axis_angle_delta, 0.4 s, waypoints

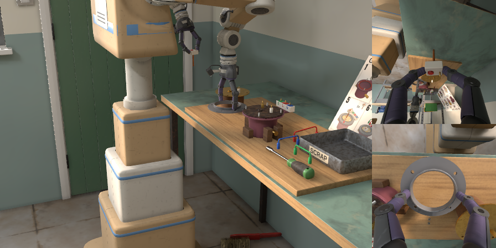R 295 -153 96, -1 0 -100, 1 100 0, 96, tips 0 -58 146, 0 54 147. L 332 270 218, 13 -46 -88, 97 26 0, 31, tips 0 24 146, 0 -23 146. Base. Camera -440 -1599 591, 34 88 -34, 93 -37 -1

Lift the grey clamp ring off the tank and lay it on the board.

right position: 0.0 -0.1 -5.1; rotation: 0.65 -0.72 0.25 0.3; gripper: 8.1; thumb: 0.0 1.9 0.0; index: 0.0 -2.9 -0.2
left position: 0.0 0.0 0.0; gripper: 1.6; thumb: 0.0 -1.2 -0.4; index: 0.0 1.6 -0.6
base: 0.0 0.0 0.0
